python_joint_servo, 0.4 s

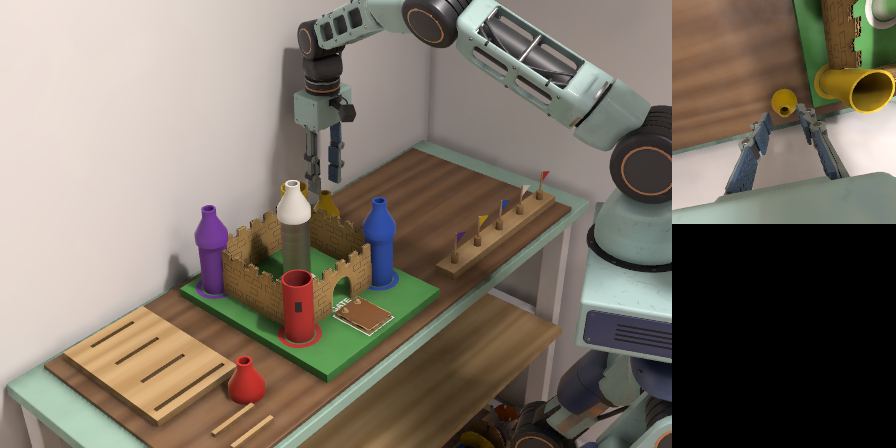R joints 9 59 -30 67 30 60 -17, 601 -266 106, 1 0 -100, 41 91 0, 44. Torso joints 359. Base. Camera 96 1203 986, 26 -80 -54, -95 -30 -2
arm.servo_j([0.158, 1.037, -0.527, 1.176, 0.526, 1.054, -0.303])
arm.gripper.move(0.044)
torso.move(0.359)
base.move(0.000, 0.000, 0.000)

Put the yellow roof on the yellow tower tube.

arm.servo_j([0.157, 1.047, -0.521, 1.184, 0.530, 1.033, -0.304])
